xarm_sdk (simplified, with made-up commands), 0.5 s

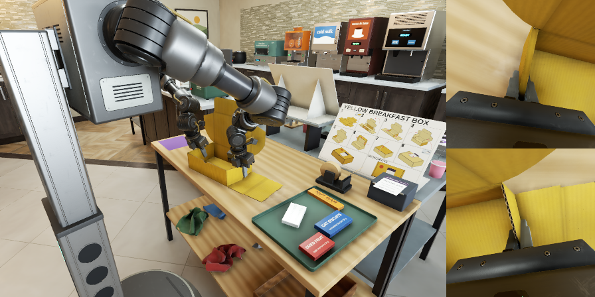R 526 -106 799, 28 3 -96, 11 -99 0, 2. L 498 145 821, 42 3 -91, 6 -100 -1, 9. Base. Camera -181 -748 1349, 61 68 -41, 73 -68 -2
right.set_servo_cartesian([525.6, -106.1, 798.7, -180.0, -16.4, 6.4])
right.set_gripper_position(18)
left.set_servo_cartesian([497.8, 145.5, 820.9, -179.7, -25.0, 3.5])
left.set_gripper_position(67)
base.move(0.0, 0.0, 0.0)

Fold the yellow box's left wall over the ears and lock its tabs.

right.set_servo_cartesian([527.6, -106.0, 797.5, -180.0, -17.0, 6.2])
right.set_gripper_position(0)
left.set_servo_cartesian([497.4, 145.5, 808.8, -179.5, -24.7, 3.3])
left.set_gripper_position(68)
